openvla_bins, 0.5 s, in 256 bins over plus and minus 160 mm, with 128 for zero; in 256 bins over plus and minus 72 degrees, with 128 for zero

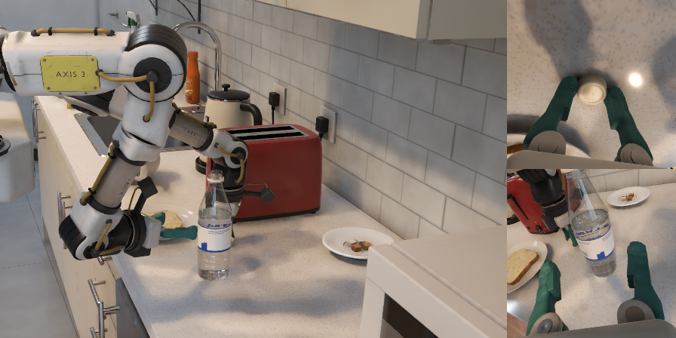R -142 102 1240, 66 -1 75, 74 23 -64, 72. L -57 147 1482, -3 95 32, -14 31 -94, 30. Camera 627, 4 -95 -32

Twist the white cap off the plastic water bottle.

128 128 128 128 128 128 255 128 125 127 128 128 128 202
